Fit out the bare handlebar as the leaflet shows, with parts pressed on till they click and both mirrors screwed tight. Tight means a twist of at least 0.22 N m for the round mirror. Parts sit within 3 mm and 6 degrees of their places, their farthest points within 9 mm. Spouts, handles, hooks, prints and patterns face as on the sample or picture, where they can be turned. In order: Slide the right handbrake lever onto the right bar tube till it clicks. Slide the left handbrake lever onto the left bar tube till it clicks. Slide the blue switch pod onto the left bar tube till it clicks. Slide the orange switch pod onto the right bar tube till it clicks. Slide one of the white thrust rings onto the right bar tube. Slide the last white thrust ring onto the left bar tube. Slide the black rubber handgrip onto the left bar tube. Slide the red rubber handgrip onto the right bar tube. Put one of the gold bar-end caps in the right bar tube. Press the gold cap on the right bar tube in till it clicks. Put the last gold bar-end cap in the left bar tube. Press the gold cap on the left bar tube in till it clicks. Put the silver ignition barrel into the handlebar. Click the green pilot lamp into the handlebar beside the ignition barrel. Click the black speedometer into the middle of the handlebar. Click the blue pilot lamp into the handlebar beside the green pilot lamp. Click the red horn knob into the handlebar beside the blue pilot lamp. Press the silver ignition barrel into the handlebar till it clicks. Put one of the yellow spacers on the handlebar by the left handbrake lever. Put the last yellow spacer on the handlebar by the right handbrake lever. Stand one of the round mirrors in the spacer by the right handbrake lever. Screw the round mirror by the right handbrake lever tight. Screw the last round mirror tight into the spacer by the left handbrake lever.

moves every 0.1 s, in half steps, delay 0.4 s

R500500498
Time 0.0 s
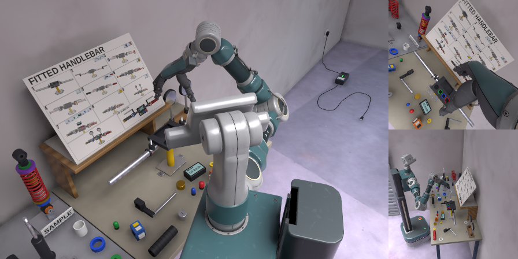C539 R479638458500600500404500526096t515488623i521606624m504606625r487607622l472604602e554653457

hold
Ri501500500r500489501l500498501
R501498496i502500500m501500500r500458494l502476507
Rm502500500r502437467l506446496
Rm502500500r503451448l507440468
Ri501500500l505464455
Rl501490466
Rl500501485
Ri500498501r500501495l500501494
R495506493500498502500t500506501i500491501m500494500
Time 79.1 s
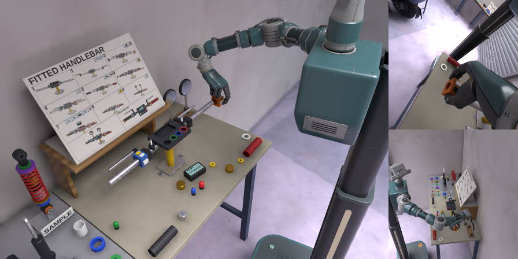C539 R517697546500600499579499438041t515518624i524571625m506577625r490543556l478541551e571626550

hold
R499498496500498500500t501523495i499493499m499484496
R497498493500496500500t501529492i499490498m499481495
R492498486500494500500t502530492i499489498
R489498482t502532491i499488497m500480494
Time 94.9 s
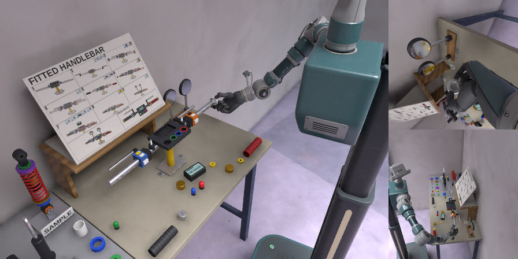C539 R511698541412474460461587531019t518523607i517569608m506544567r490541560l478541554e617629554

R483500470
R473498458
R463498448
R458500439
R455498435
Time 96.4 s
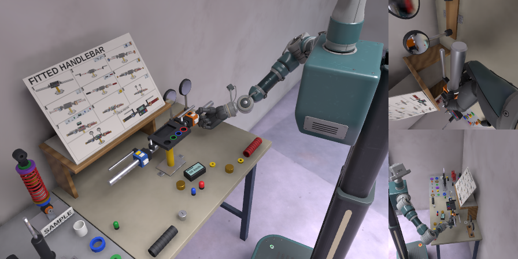C539 R490698514412473461460587529019t518523607i517569608m506544567r490541560l478541554e602643550

hold
R501498496
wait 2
Ri500498500
Rt500501500i500499500
R501498496498500500500t500499500i500501500
Rt500498500i500502500
Rt500497500i500502500
Rt499497500i499503500
R507500495t499493502i499509500m500500502r500500502l500500501
R519502495t498494502i498512503m500500504r500498503l500500502
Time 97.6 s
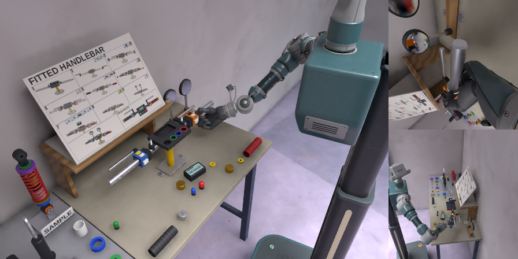C539 R490698514412473461460587529020t518522607i517570608m506544567r490541560l478541554e602643550

R535508496502500500500i498510503m500500505r500499504
R545510496i499503502m500500504r500499503l500500502
R539508497i500499500
R527504497r500500502l501499503
R513502498i500498500m500500501
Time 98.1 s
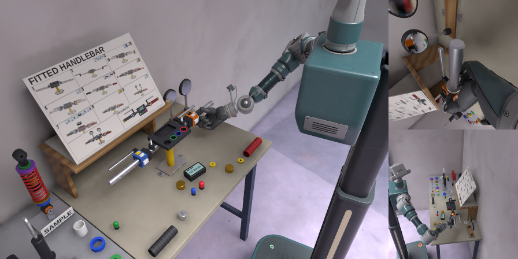C539 R492698514412473461460587529033t516514609i515581609m506544570r490540562l478540556e604643550

R505500497i500499500
hold
hold
hold
R505500495496502501500
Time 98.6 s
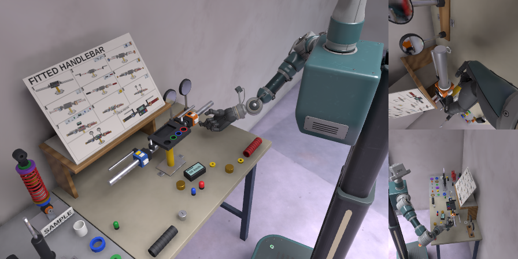C539 R499700514412473461460587529033t515513609i515580610m506543574r490540566l479540559e608642550

R509502494488504500500
R516504489474510499500
R525504486464514499500
R532506481453516502500
R536508480445518500500
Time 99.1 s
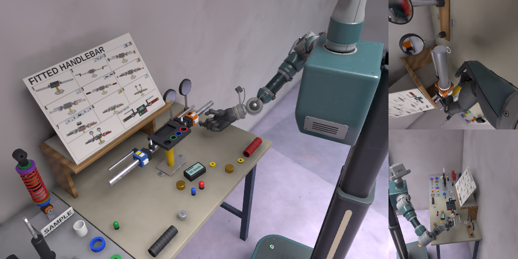C539 R500700513412472463460587528033t515513609i515580610m506543574r490540566l479539559e609643550

R537508478441520499500e512512492
R537506478443520500500
R537506478443520500500
R536506480443520500500
R536506480443520500500
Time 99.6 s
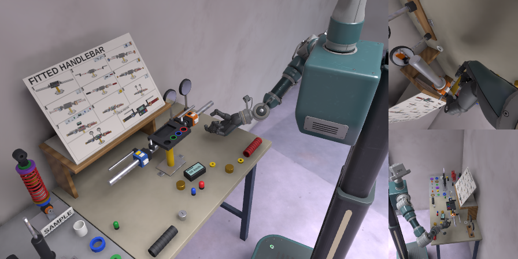C539 R507702511408462488462593498033t515513609i515580610m506543574r490540566l479539559e613646548

R534504480443520502500
R530504481443520502500
R524504482442518504500
R515504482442516506500e503510494
R509504485442516506500
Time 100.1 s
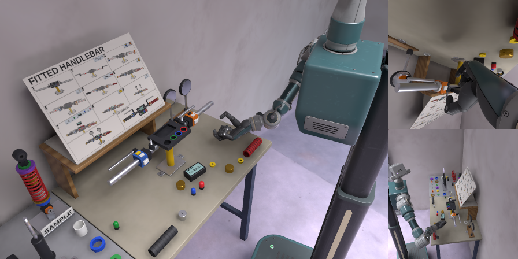C539 R516704508409465524458581460033t515513609i515580610m506543574r490540566l479539559e617649546

R503504486442516508500
R500504488441514510500
R500502488441514510500
R500502490441514510500
R500502488441514510500
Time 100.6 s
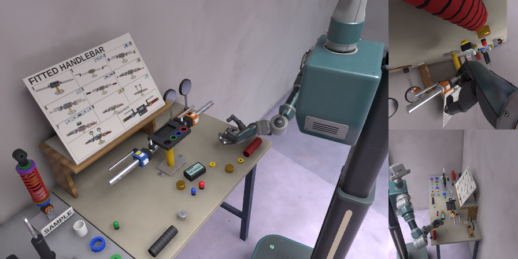C539 R521705505417482552447551432033t515513609i515580610m506543574r490540566l479539559e618653544

R500502490441514510500e497510493
R500502490441514510500
R499502492441514510500
R499502494441516510500
R501502496441516510500
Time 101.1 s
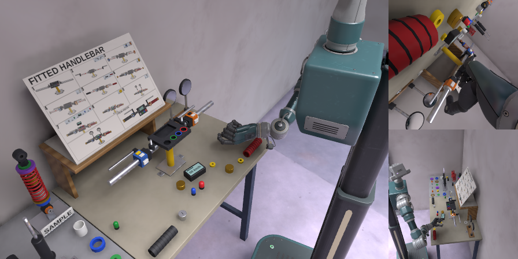C539 R521707503425506566435507425033t515513609i515580610m506543574r490540566l479539559e618656541

R500504500443516510500
R501504504443516510500
R501504506443516512500e502500498
R501502508443518512500
R498502510443518512500
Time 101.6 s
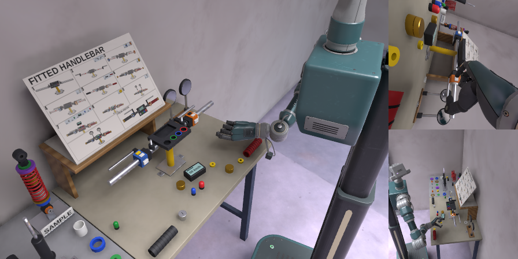C539 R521709502432535565427464442033t515513609i515580610m506543574r490540566l479539559e619659539

R501504508443518512500
R502504509443516512500
R502504511443516512500
R502502511449516511500
R502504509455514510500e504498503
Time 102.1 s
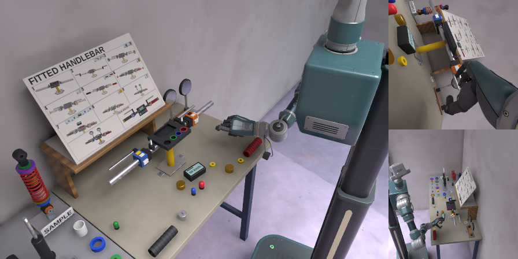C539 R521711504436558551426436480033t515513609i515580610m506543574r490540566l479539559e620660538

R501502504468510506500
R500500502481506505500
hold
R500500498
R500500498500500500500
